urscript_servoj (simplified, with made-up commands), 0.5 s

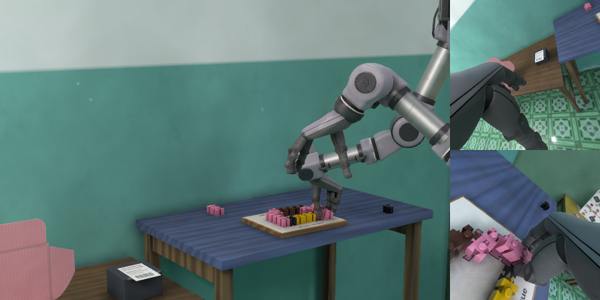R joints 17 0 56 -26 -100 137, 400 -365 39, 0 0 -100, -71 -70 0, 18, tips 15 29 124, 22 62 126, 5 62 125, -12 43 56, -28 40 51. L joints -7 23 140 26 -91 2, 393 287 310, 2 2 -100, -95 32 -1, 96, tips 15 12 123, 26 -105 124, 5 -106 125, -16 -106 122, -40 -102 103. Torso joints 728. Base. Camera 348 1734 611, 17 -97 -18, -98 -17 -1
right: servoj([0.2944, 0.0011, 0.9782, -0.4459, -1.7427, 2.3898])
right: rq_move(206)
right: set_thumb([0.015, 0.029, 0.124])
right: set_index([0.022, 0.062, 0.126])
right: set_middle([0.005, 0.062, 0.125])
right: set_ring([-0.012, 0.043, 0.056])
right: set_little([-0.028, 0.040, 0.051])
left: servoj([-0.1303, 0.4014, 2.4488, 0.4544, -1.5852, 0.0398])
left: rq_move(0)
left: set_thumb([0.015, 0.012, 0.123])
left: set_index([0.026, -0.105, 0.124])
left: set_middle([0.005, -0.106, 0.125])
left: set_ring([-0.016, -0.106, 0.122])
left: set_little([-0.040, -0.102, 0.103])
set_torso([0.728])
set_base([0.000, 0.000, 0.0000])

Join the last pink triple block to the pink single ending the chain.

right: servoj([0.2603, -0.0107, 1.0245, -0.4667, -1.7457, 2.3687])
right: rq_move(246)
right: set_thumb([0.020, 0.064, 0.108])
right: set_index([0.020, 0.041, 0.118])
right: set_middle([0.005, 0.045, 0.117])
left: servoj([-0.1307, 0.4029, 2.4491, 0.4551, -1.5845, 0.0408])
set_base([0.000, 0.000, 0.0001])
